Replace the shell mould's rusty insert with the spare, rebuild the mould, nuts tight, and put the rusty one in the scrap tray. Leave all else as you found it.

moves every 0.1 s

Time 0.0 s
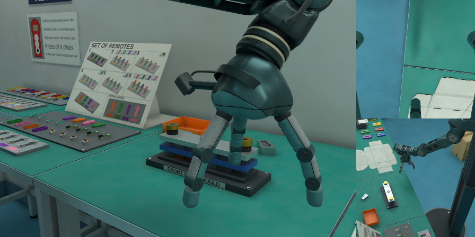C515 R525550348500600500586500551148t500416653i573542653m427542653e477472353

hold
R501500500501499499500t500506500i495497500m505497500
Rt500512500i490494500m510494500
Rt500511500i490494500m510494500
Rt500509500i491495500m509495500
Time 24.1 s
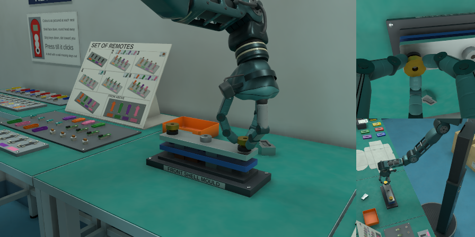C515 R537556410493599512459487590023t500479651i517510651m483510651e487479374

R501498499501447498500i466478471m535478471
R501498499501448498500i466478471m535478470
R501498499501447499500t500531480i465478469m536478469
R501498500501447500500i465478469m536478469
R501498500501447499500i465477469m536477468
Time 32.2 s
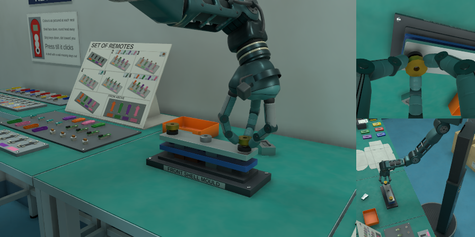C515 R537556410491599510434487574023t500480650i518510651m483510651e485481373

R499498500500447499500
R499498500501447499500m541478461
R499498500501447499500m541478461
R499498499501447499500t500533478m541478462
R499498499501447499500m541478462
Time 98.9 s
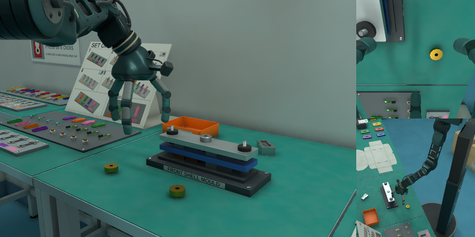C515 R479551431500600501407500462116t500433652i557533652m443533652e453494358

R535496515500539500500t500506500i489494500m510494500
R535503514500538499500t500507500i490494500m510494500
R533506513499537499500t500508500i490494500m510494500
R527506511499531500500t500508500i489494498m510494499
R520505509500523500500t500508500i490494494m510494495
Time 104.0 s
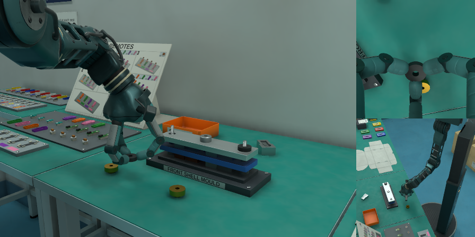C515 R477570410501600500400501491022t500481635i517510635m484509635e452496347

R479525471500486500500
R485527479500490501500
R492524490
R498518497
R500509501
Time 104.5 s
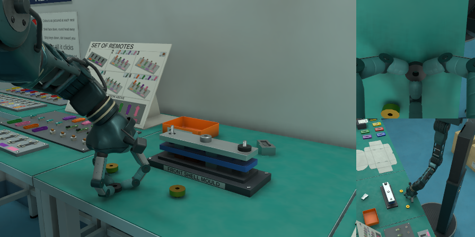C515 R471581403500600500402500479022t500481635i517510635m484509635e450496339

hold
hold
Rt500507496i489494493m510495494
R500501500500500500500t500502499i496498498m504498498
Rt500499500i501500500m499500500
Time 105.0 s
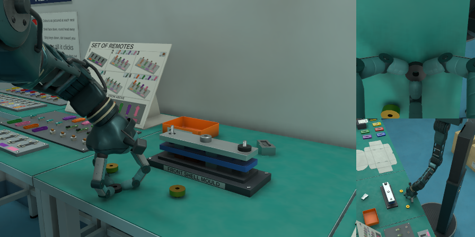C515 R471581403500600500402500479022t500480635i517510635m483510635e450496339

Rt500498500
Rt500498500i502501500m498501500
Rt500497500i502501500m498501500
Rt500494501i506503501m494503501
Rt500491501i508505501m492505501
Rt500491502i509505502m491505502
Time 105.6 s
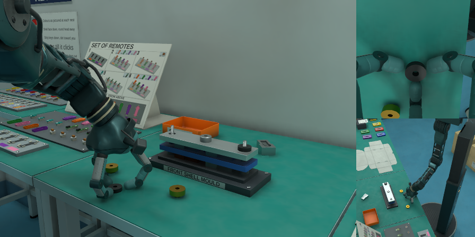C515 R471581403500600500402500479037t500473635i523513635m477513635e450496339

Rt500493502i507504502m493504502
Rt500495502i503502502m496502502
Rt500499502i498499500m502499500
Rt500505499i491495496m509495496
Rt500510497i485492492m515491492
Rt500512494i485491491m515492491
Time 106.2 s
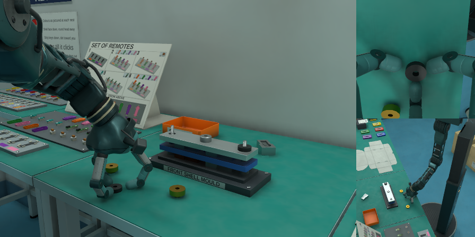C515 R471581403500600500402500479030t500473635i519511632m482511633e450496339

R500500500t500498502i506504504m494504504
R501498500t500494503i511506507m489507507
R505489501t500493503i513507507m487508507
R512479502t500496502i505503502m495503502
R525475503t500499500i501500500
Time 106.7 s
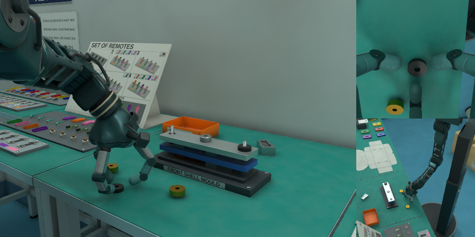C515 R474577403500600500402500479045t500470637i527516637m473515637e450496338

R538477505t500501500i498499499m502499499
R545479506500501500500
R546480507
R545480506500501499500
R546480506
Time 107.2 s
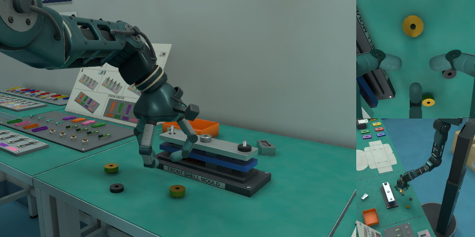C515 R496565406499600500402500480042t500471637i525515637m475515637e452496343

R546480506
R545480506
R546482506500501499500
R547485506
R548491506
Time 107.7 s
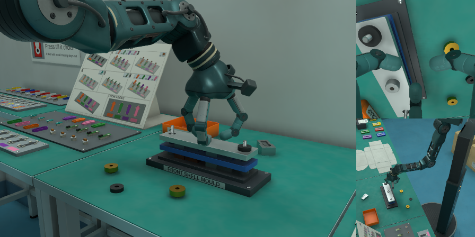C515 R521556408500600500402500481042t500471637i525515637m475515637e462494354

R546498506
R534510505500501500500
R521519503
R509520501
R502514500
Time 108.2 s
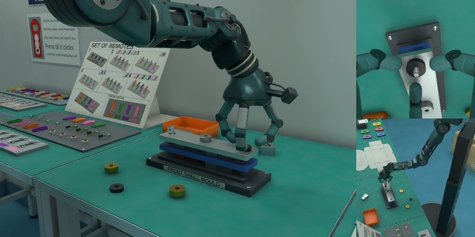C515 R537561410499600500402499482042t500471637i525515637m475514637e474490362

R499507499
R499502500
hold
hold
Rt500506500i495497500m505497500
Rt500511500i491495500m510495500
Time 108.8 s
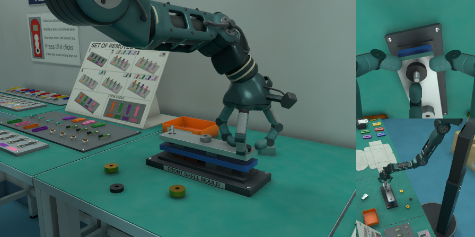C515 R537563410500600500402500482039t500472636i524514636m476514636e474490362

Rt500511500i490494500m510494500
Rt500500499i498499499m502499499
Rt500502497i493496495m506496495
Rt500506494i488493491m512493491
Rt500509495i487492491m513492491
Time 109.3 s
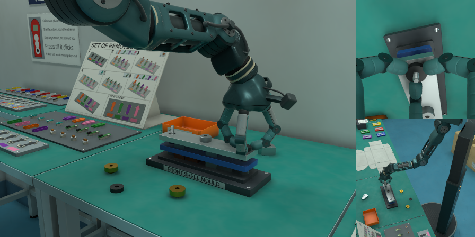C515 R537563410500600500402500482023t500481634i517510635m483510635e474490362

Rt500507496
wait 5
R500500499
hold
hold
hold
R500495500
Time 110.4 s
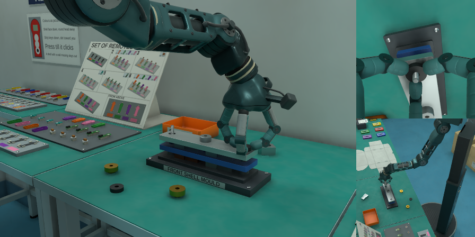C515 R537563410500600500402500482022t500481634i517510635m483510635e474490362

R500489500
R500486500
R500485499
R500483493500501500500
R501484484500503500500
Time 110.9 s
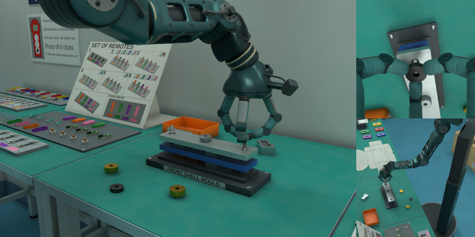C515 R537556409500600500401500483022t500481634i517510635m483510635e472491360

R502496469500506500500
R502511456500508500500
R502521451500509500500
R502527452499509500500
R501531455499508500500
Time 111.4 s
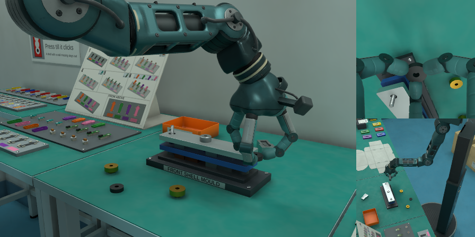C515 R537560390500600501400500495022t500481634i517510635m483510635e466494350

R501533459500508500500
R501534466500507500500
R501534474499505499500
R501527486
R500519496
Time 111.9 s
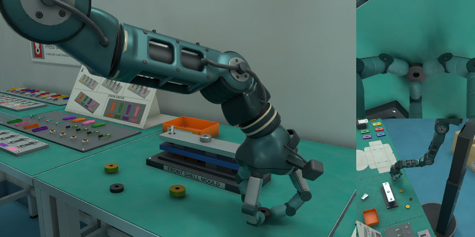C515 R538579371500600500400500507022t500481634i517510635m483510635e466495346

R500510501500500500500
R500503501
Rt500506497i487494491m513494491
hold
Rt500505497i490495493m510495493
Rt500502499i496498498m504498498
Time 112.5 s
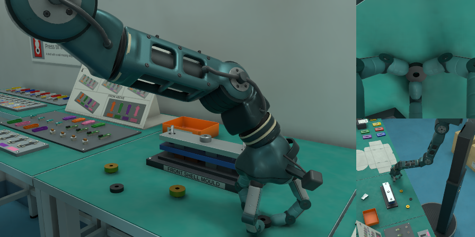C515 R538581371500600500400500507022t500481634i517510635m483510635e467494347

Rt500499500i501500500m499500500
Rt500498500
Rt500498500i502501500m498501500
Rt500497500i502501500m498501500
Rt500494500i505503500m494503500
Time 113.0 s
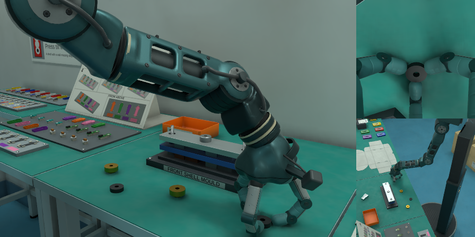C515 R538581371500600500400500507028t500477635i519511635m481511635e467494347

Rt500492501i509505501m491505501
Ri507504501
Rt500496501i505503501
Rt500498501i503502501m497502501
Ri497498499m503498499
R500499500t500504499i491495496m509495496
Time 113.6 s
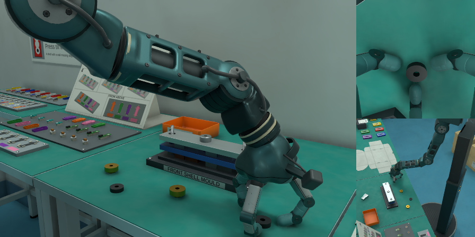C515 R538581371500600500400500507044t500470636i526515635m474515635e467494347

R500493500t500509497i485491492m515491492
R501485500t500499501i503502502m497502502
R500482500
R499483500
R500490500
